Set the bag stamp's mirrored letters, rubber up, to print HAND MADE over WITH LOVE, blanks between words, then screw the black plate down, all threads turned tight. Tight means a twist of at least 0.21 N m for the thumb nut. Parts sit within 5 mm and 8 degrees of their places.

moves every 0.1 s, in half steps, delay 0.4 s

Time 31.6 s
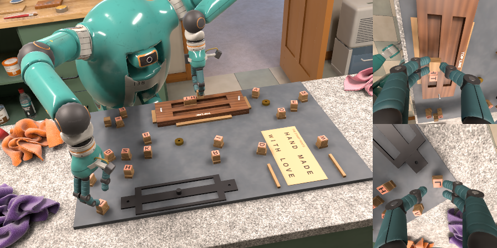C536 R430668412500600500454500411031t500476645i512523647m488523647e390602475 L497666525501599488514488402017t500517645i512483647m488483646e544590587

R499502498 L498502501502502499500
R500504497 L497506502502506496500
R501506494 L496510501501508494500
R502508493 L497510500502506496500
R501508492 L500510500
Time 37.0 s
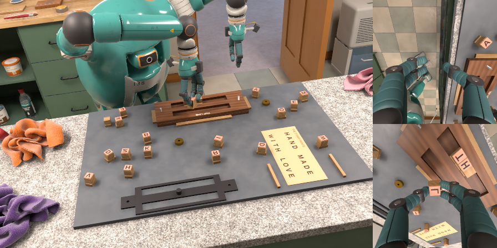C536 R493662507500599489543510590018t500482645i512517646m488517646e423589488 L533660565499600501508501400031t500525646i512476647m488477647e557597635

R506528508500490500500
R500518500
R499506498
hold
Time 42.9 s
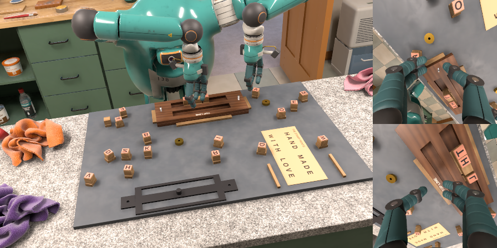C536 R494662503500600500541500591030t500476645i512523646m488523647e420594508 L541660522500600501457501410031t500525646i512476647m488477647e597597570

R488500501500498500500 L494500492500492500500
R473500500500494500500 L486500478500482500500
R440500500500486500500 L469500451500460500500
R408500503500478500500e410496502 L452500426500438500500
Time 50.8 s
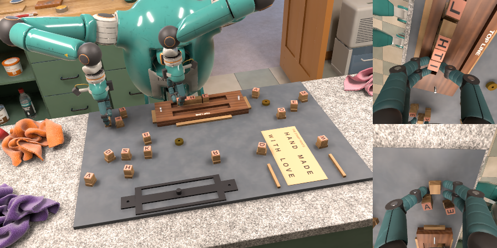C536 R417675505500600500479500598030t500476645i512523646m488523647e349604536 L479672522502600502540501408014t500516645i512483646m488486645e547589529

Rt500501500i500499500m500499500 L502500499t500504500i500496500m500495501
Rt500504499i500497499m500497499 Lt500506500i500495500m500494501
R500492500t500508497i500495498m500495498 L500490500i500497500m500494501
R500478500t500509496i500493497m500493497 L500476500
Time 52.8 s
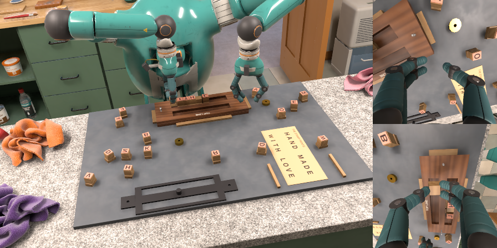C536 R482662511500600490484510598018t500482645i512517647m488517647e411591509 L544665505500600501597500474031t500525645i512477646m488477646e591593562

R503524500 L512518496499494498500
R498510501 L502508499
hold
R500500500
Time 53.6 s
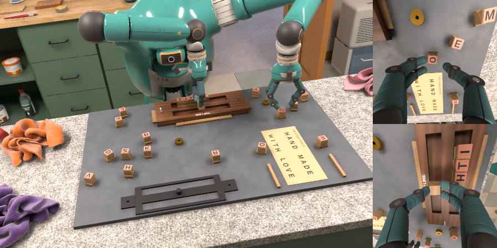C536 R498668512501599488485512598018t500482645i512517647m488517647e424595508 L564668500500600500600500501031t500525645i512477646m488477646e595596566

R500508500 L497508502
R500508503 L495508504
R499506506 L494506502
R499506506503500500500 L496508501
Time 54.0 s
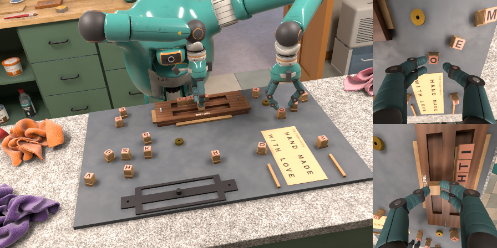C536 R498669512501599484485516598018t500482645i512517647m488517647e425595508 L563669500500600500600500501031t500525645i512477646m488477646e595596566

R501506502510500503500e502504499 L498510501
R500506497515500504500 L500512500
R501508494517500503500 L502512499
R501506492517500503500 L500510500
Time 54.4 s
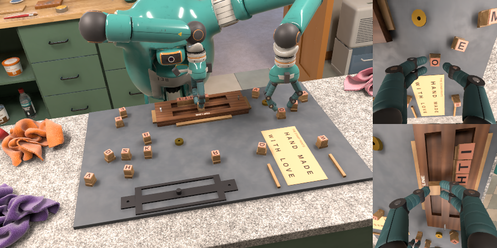C536 R498671513501599485485515598018t500482645i512517647m488517647e425596508 L562670500500600500600500501031t500525645i512477646m488477646e595597565

R501504494 L500510500
R500504497 L500512500
hold
L500504500
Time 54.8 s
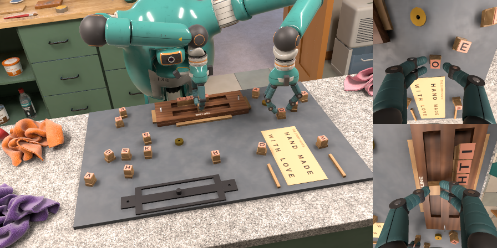C536 R498672511499600496485504599018t500482645i512517647m488517647e425599507 L562673500500600500600500501031t500525645i512477646m488477646e595598565

hold
hold
Rt500508497i500493497m500494498 L500502500498500501500t500499500i500501500m500501500
Rt500504499i500497499m500497499 L501504502t500496500i500504500m500504500
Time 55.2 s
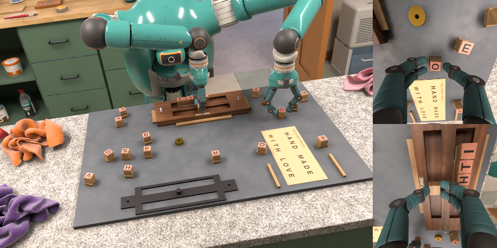C536 R498673511498600497485502599018t500482645i512517647m488517646e425600507 L562675500500600500600500501031t500525645i512477646m488477646e595598565

Rt500499500i500501500m500501500
Rt500498500i500502500m500502500 Lt500496500i500504500m500504500
Rt500497500i500503500m500503500 Lt500496500i500504500m500504500
R500498500t500496500i500504500m500504500 L500498500t500496500i500504500m500504500
R498484501t500496500i500505500m500505500 L500486500t500496500i500504500m500504500
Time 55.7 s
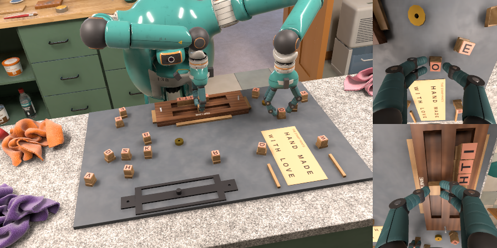C536 R498673511498600497485502599018t500482645i512517647m488517647e425600507 L562675500500600499600500501027t500522645i512479646m488478646e596599565

R496470498 L498468501t500498499i500501499m500501499
R484464485502502499500t500498500i500502500m500502500 L489444506500508500500t500495498i500504499m500503499e496480508
R466464468502506499500 L474430515500522500500t500491496i500506497m500506497e495472514
R441478447500508500500 L441448528497544500500i500507498
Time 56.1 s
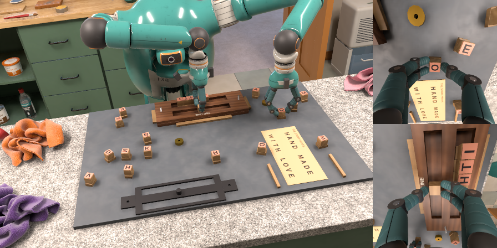C536 R498672511498600497485502599026t500478645i512521647m488521647e425599507 L562675500500600499600500501020t500519645i512482647m488482647e596598565

R422494428500510500500e426504495 L417476542495564496500i500507498m500507498
R411500417502510499500e419506498 L402492550494578495500i500507498
R410500415502510499500e420508502 L396498552494582495500
R410500415500512500500e428514504 L393500554494582495500
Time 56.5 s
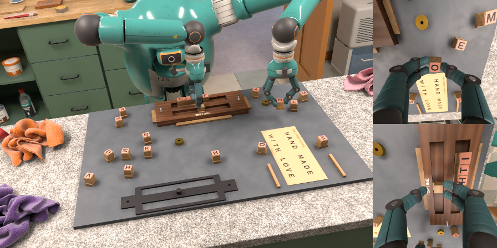C536 R494665508499600498487502599031t500476645i512523647m488523647e420597507 L560664502500600499600500494018t500518645i512483646m488482646e595595567

R411502417500512500500e436516505 L395500553495582494500
R411500417500510500500e444508509 L395500553495582494500
R410500415500510500500 L398502551497578492500
R410500415500512500500 L419512542497564492500
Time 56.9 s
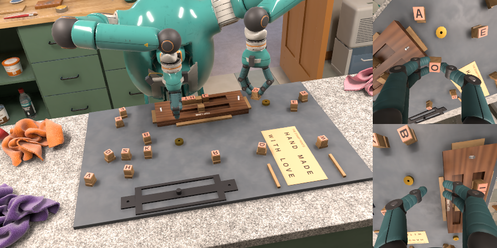C536 R473665489499600499495501600031t500475646i512523647m488523647e399599507 L537661513501600493577495437018t500518645i512483646m488483646e592591564

R410500415500512500500 L441520528496546495500
R413502415500510500500 L469528515499524498500
R411500414500510500500e488510501 L489528506
R413498415500512500500e500508497 L500518500501500502500
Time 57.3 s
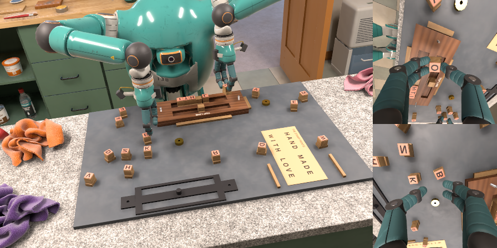C536 R454665470500600499504501600031t500475646i512523647m488523647e388602509 L515661525502599489529489405018t500518645i512483646m488483646e582586554

R413500415500512500500e510516493
R420504425500510500500e519520486
R436504438500508500500 Le500494503
R460514460
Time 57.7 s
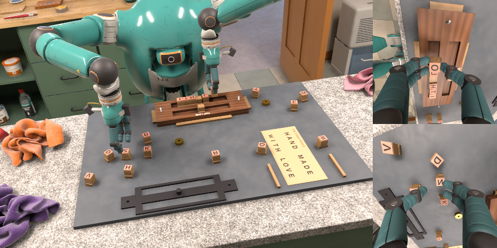C536 R434665452500600500512500599031t500475646i512523647m488523647e385605509 L510667527501599487513487402018t500518645i512483646m488483646e579587549

R483522480498502501500
R495518494
hold
L500500500
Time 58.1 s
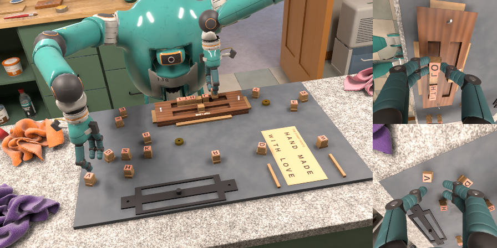C536 R418666437501600501519499598031t500475646i512523647m488523647e390609506 L510667527501599487513487402018t500518645i512483646m488483646e579586550

hold
hold
R498502501500502500500 L497504500
R498504501500504500500 L494508499
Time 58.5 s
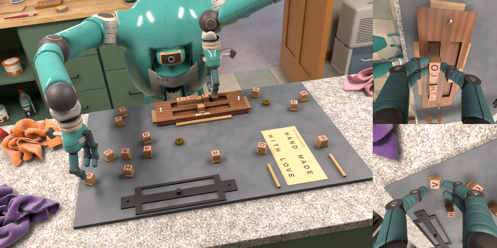C536 R417668435500600500519500598031t500475646i512523647m488523647e390610506 L510667527501599487513487402018t500518645i512483646m488483646e579586550

R498504501500506500500 L492508499
R500504500500506500500 L492508499498498501500
R497506500500506500500 L494508499
R498508501500506500500 L498508501
R498508501 L499508506
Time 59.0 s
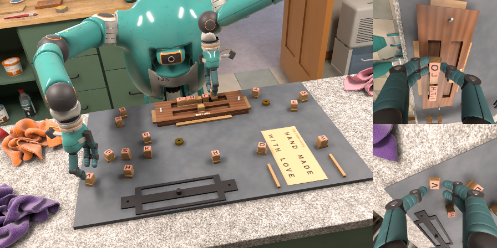C536 R416669436500600500522500598031t500475646i512523647m488523647e390611506 L509668527501599488513488402018t500518645i512483646m488483646e577587548

R500508500 L500506507502500499500
R500510500 L501506502508500501500
R500510500 L500508497514500502500
R500508500 L498508494517500503500
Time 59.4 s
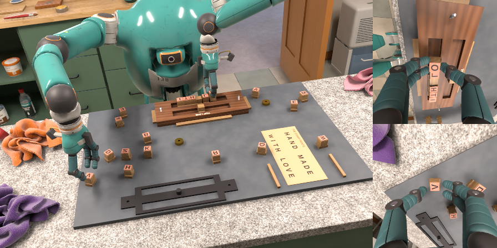C536 R416671436500600500526500597031t500475646i512523647m488523647e389611506 L508670528501599487514487402018t500518645i512483646m488483646e577587547

R500508500 L495506494516500501500
R500508500 L492504493511500502500
R500508500 L494504495
R500508500 L496502498
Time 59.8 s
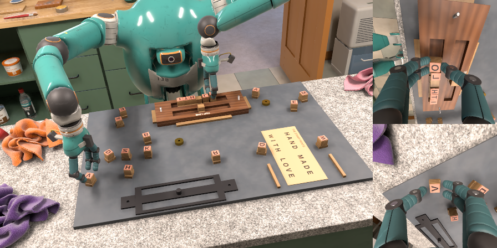C536 R416672436500600500526500597031t500475646i512523647m488523647e389612506 L508672527500600495514496401018t500518645i512484646m488483646e577589546

hold
hold
hold
hold
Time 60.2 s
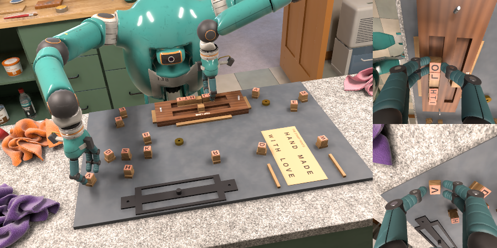C536 R416674436500600500526500597031t500475646i512523647m488523647e389613506 L507672527499600501514501401018t500518645i512484646m488483646e576590544

R502502499498504501500t500505500i500495500m500495500 Lt500495499i500504499m500503499
R500506497498506501500 Lt500499500i500501500m500501500
Rt500505500i500495500m500495500 Lt500501500i500499500m500499500
Rt500505500i500495500m500495500 Lt500503500i500497500m500497500
Rt500502499i500498499m500498499 Lt500504500i500496500m500496500
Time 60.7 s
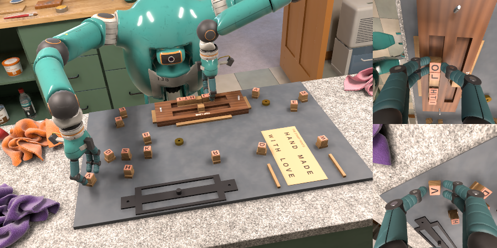C536 R416674436500600500526500597031t500476646i512523647m488523647e389613506 L507672527499600501514501401018t500518645i512484646m488483646e576590544

R501498502t500505498i500496498m500496498 L500498500
R501486502t500509497i500494498m500494498 L500486500i500496500m500497500
R501468502t500509497i500493498m500493498 L504470499t500501500m500497500
R510444510t500509497 L522466499t500501500e519484529
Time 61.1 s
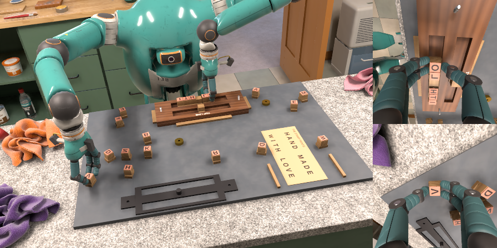C536 R416675435500600499528501596020t500481646i512518647m488518647e389613505 L506672527499600500514501401022t500521645i512482646m488481646e576590544

R522430523500498500500i500492498m500493498 L544470499t500501500
R550446548497494500500i500493498 L578482497500498500500i500499500
R574476570497490500500e473466520 L605494494500496500500t500501500
R588494582497488500500 L618500495502494499500
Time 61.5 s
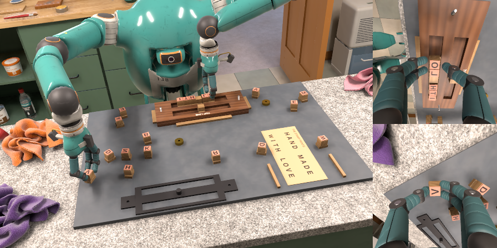C536 R417671436500600499528501596018t500482645i512517646m488517646e389612506 L507668526499600500514500401029t500523645i512478646m488478646e576589545

R591498587497488500500 L621500495e561528589
R591500587497488500500 L620500494499496498500e550526588
R593502588497488500500 L620500494499496498500
R594502587497488500500 L621502495500494497500
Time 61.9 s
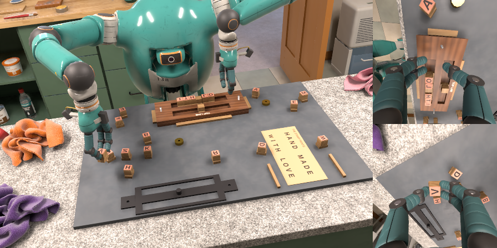C536 R432661449500600497522503598018t500482645i512517646m488517646e384603510 L529665525498600501517501401031t500524645i512477646m488477646e592593563

R594502587500488500500 L618502495
R593500585500488500500e547482493 L618500495500496497500
R591500587497488500500e555478494 L617500493499496498500
R593500588497488500500e565480494 L608502495499496498500
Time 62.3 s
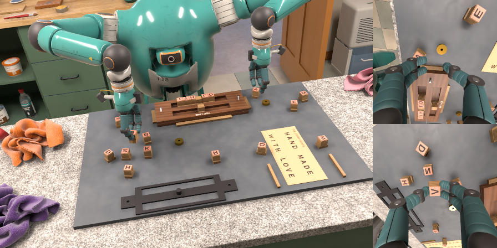C536 R449661466500600494514506599018t500482645i512517646m488517646e385600510 L551665524498600500520500402031t500525645i512477646m488477646e600598577

R593500585497490500500 L589506496499496498500
R593500585497490500500 L555514497
R593502585497488500500 L523520498
R594502587497486500500e594482510 L507516500
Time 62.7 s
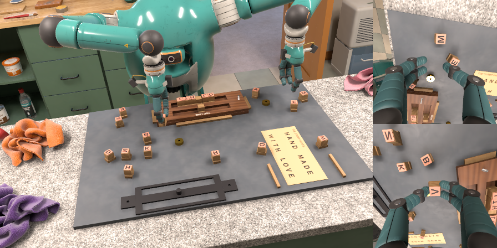C536 R472662487501600492504508600018t500482645i512517646m488517646e399596508 L579665523499600500523500403031t500525645i512477646m488477646e605604593

R591500587497488500500
R590500585497490500500
R587502580497490500500
R572510566498490501500
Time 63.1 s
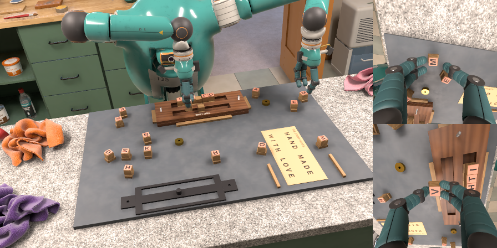C536 R490662504501599490497510599018t500482645i512517646m488517646e412594508 L587668522499600500524500403031t500525645i512477646m488477646e605604594

R552520546498492501500e557504520
R527528523e534504512
R508528507e510510500
R501518502
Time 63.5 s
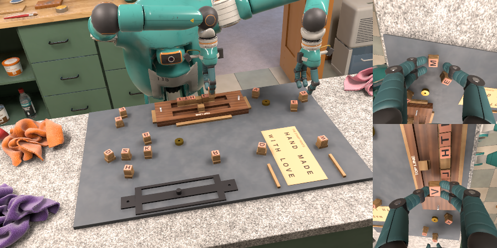C536 R510662522501599488489512599018t500482645i512517646m488517646e434592512 L587669522500600500524500403031t500525645i512477646m488477646e605605595

hold
hold
hold
R497502500500498500500 L500502500
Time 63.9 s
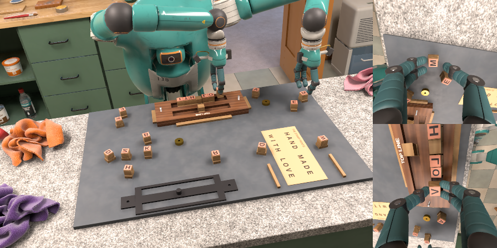C536 R515668527501599488486513598018t500482645i512517646m488517646e443594514 L587669522500600500524500403031t500525645i512477646m488477646e605605595

R496504501498496501500 L498504501
R494508502498494501500 L495506504502498499500
R496508501498496501500 L495506504
R497508500 L495508504500498500500
R499506506 L497510502
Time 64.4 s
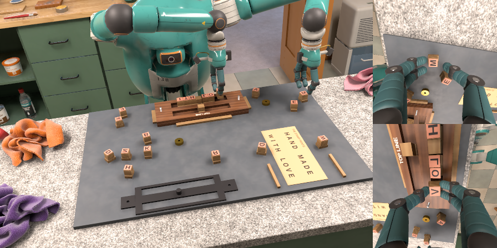C536 R514668527501599487485513598018t500482645i512517646m488517646e443594514 L587669522500600500524500403031t500525645i512477646m488477646e605605595

R499506508 L498510501
R501506504507500500500 L500508500
R500508497514500502500 L500510500
R498508494520500503500 L499510498
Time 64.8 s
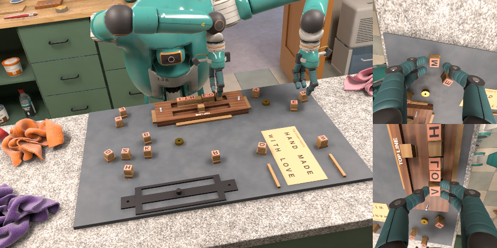C536 R514670527501599486483514598018t500482645i512517646m488517646e443594514 L586670523500600500525500403031t500525645i512477646m488477646e605605595

R497508492518500504500 L500508500
R495506494511500502500 L500508500
L500510500
R499502498
